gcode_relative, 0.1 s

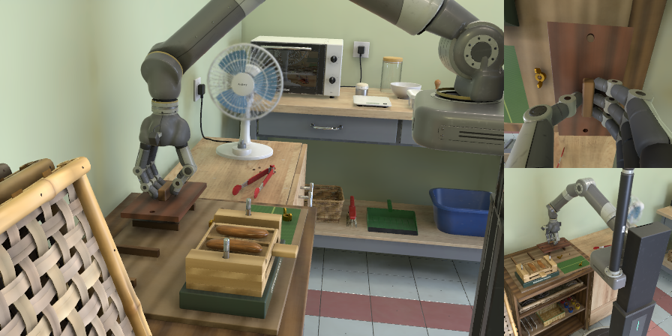R 704 153 95, 0 0 -100, 100 9 0, 14, tips 0 -20 174, 30 18 177, 0 18 177, -30 18 177. Base. Camera 185 1345 545, 24 -92 -30, -96 -26 3

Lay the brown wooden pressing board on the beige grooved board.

G91 G1 X-16.0 Y15.1 Z13.4 A0.0 B0.0 C0.0 S0.1
